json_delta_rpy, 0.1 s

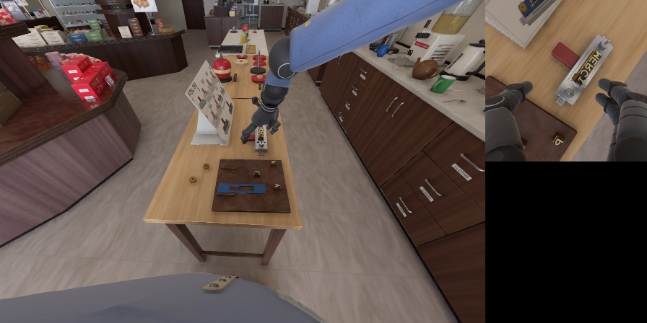R 714 117 912, 29 20 -94, 72 -69 8, 120, tips 0 -74 177, 15 68 178, -15 69 178. Camera 132 19 1369, 65 19 -74, 28 -96 0

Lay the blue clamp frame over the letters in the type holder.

{"arm": {"position": {"x": -14.2, "y": 1.2, "z": -0.5}, "rotation": {"roll": -0.5, "pitch": 1.0, "yaw": 3.2}, "grip": 0.68, "thumb": {"thumb_x": 0.0, "thumb_y": 3.1, "thumb_z": 0.2}, "index": {"index_x": 0.0, "index_y": -2.5, "index_z": 0.1}, "middle": {"middle_x": 0.0, "middle_y": -2.5, "middle_z": 0.1}}}
